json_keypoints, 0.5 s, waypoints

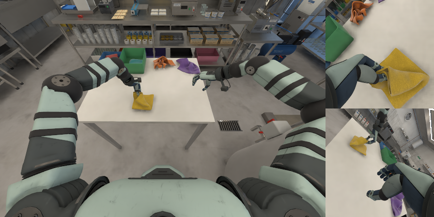R 579 -208 964, 9 15 -98, 52 84 18, 50, tips 13 8 104, 18 70 105, 3 71 105, -11 71 102. L 606 156 864, -40 -16 -90, -92 13 38, 2, tips 13 -28 106, 21 -41 105, 3 -44 107, -11 -38 102. Base. Head 0 56. Camera 127 -1 1412, 56 0 -83, 0 -100 0
{"right": {"points": [568.4, -226.6, 1081.7, 561.3, -237.9, 957.4, 597.7, -179.0, 969.8], "thumb": [12.9, 7.6, 104.3], "index": [17.6, 70.3, 105.2], "middle": [3.1, 70.6, 105.2], "ring": [-10.6, 70.9, 102.3]}, "left": {"points": [653.6, 175.5, 972.0, 596.1, 157.2, 867.7, 616.2, 154.4, 859.4], "thumb": [12.7, -28.1, 106.1], "index": [20.5, -41.4, 105.3], "middle": [2.6, -43.9, 106.7], "ring": [-10.9, -38.5, 101.9]}, "base": [0.0, 0.0, 0.000], "head": [0.000, 0.978]}

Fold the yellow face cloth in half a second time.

{"right": {"points": [568.3, -226.6, 1081.9, 561.0, -238.0, 957.6, 597.5, -179.2, 970.0], "thumb": [12.8, 7.0, 104.1], "index": [17.1, 71.2, 104.7], "middle": [3.9, 71.0, 105.2], "ring": [-10.3, 71.1, 101.8]}, "left": {"points": [677.6, 170.6, 941.0, 611.1, 154.9, 841.8, 628.7, 153.8, 832.2], "thumb": [15.0, -55.4, 94.8], "index": [16.2, -29.6, 100.6], "middle": [3.7, -34.7, 101.9], "ring": [-10.8, -38.6, 101.8]}, "base": [0.2, 0.1, 0.000]}
